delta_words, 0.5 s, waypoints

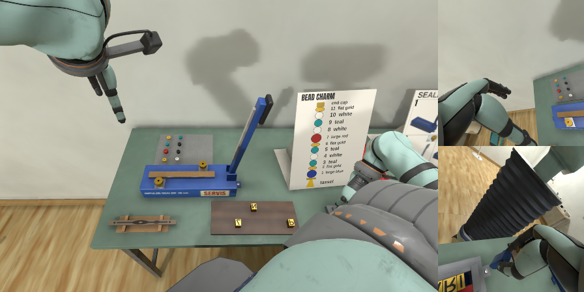R 372 563 259, 2 100 -3, -78 0 -62, 10, tips 13 24 104, 14 55 105, 5 38 52. L -189 235 303, 0 100 0, 59 0 -81, 81, tips 13 10 103, 18 -89 104, 3 -90 105. Base. Camera 661, 2 76 65, 100 -2 0

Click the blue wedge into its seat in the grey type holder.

R right 25 down 5 away 9 tipnear 6 ccw 34 tipleft 3 close 10t501514496i501487496m500500501 L left 1 tipaway 0 B500500500
